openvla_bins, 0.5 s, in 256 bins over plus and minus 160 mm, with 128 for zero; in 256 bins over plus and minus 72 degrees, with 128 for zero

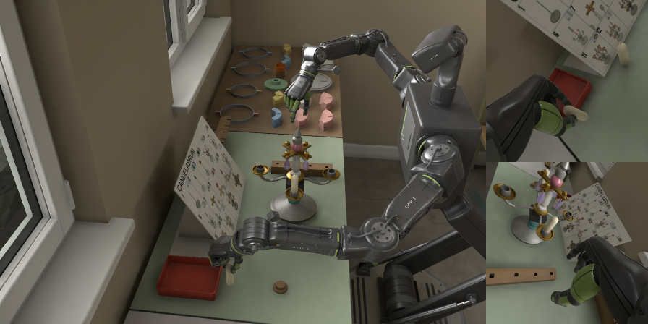R 205 -170 1790, -2 85 52, -62 40 -68, 47, tips 15 4 125, 15 89 126, 7 43 74, -10 40 65, -22 40 58. L -39 288 1351, 1 82 57, 79 34 -51, 6, tips 15 -32 124, 16 -61 125, 7 -44 69, -10 -41 61, -21 -39 55. Base. Camera 1106, -2 -82 -57

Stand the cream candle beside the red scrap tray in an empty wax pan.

129 130 137 128 128 128 125 128 128 128 128 128 128 128 128 128 128 128 128 128 127 129 147 44 164 128 128 128 0 128 128 128 128 128 128 128 128 124 128 127 124 127 127 126 128 128 128
